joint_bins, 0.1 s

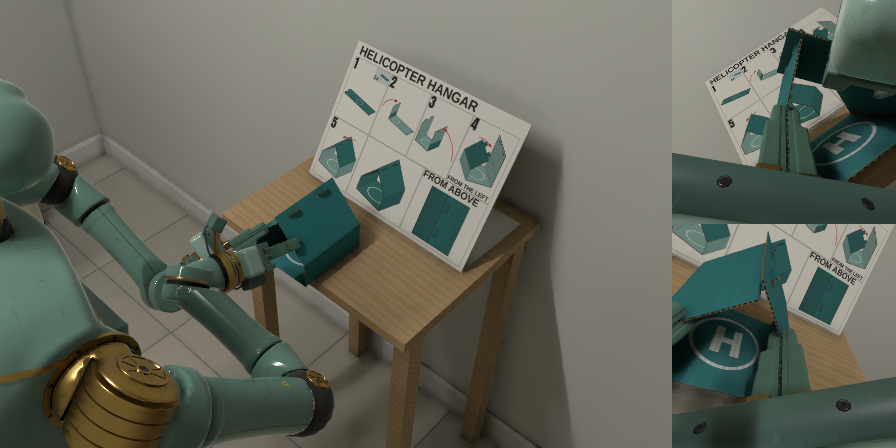R joints 60 11 -85 105 10 -122 -96, 553 -12 89, 98 -14 -16, 1 -74 67, 0. L joints 69 31 -112 99 -42 -95 -73, 555 73 70, 88 -33 35, 2 -70 -71, 0. Torso joints 240. Base. Camera -66 -723 1008, 53 51 -68, 69 -72 -1

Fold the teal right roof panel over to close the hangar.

128 128 127 127 128 128 126 0 128 128 128 128 128 128 128 0 128 128 128 128
